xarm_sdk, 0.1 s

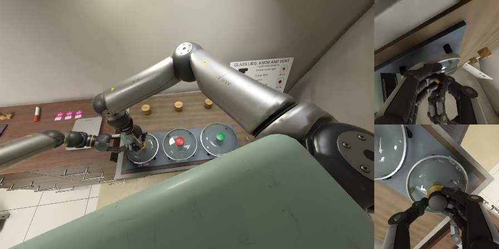R 445 112 120, 0 1 -100, -44 90 0, 35, tips 0 -24 145, 23 18 144, 0 29 146, -23 15 145. L 479 184 83, -21 -79 -57, 76 -50 42, 0, tips 0 11 144, 23 2 144, 0 -3 145, -23 -3 146. Base. Camera 115 -23 736, 47 -20 -86, -38 -92 0
right.set_servo_cartesian([445.3, 111.7, 120.2, 179.7, 0.2, -153.8])
right.set_gripper_position(238)
right.move_thumb(0.0, -24.4, 144.9)
right.move_index(23.0, 17.6, 144.4)
right.move_middle(0.0, 28.6, 146.0)
right.move_ring(-23.0, 15.1, 144.5)
left.set_servo_cartesian([479.2, 184.2, 82.9, 144.0, 44.8, 29.3])
left.set_gripper_position(0)
left.move_thumb(0.0, 11.0, 143.8)
left.move_index(23.0, 1.6, 144.1)
left.move_middle(0.0, -3.4, 144.7)
left.move_ring(-23.0, -2.7, 146.0)
base.move(0.0, 0.0, 0.0)

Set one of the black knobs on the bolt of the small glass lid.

right.set_servo_cartesian([445.1, 109.9, 119.6, 179.8, 0.1, -179.8])
right.set_gripper_position(140)
right.move_thumb(0.0, -5.3, 138.0)
right.move_index(23.0, 12.0, 142.6)
right.move_middle(0.0, 5.8, 138.8)
right.move_ring(-23.0, 12.2, 143.7)
left.set_servo_cartesian([477.4, 183.2, 79.2, 144.5, 45.0, 29.6])
left.move_thumb(0.0, 9.5, 143.0)
left.move_index(23.0, -2.3, 146.1)
left.move_middle(0.0, -4.8, 146.2)
left.move_ring(-23.0, -2.3, 145.8)
base.move(0.2, 0.0, 0.0)
